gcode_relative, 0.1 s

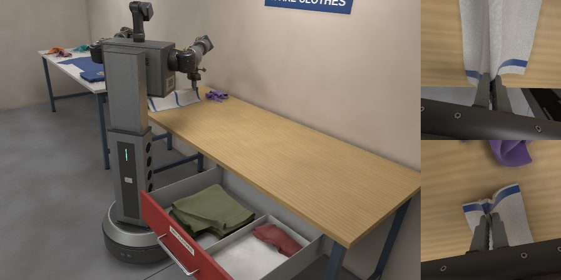R 648 -124 261, 3 -2 -100, -58 -82 0, 7. L 347 96 263, 0 0 -100, -74 -67 0, 6. Base. Camera -1560 -824 968, 87 22 -44, 26 -96 4

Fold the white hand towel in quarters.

T1 G91 G1 X4.9 Y3.8 Z11.6 A-0.4 B-0.1 C0.0 S5.4
T2 G91 G1 X4.0 Y4.1 Z11.7 A0.0 B0.0 C0.0 S6.1
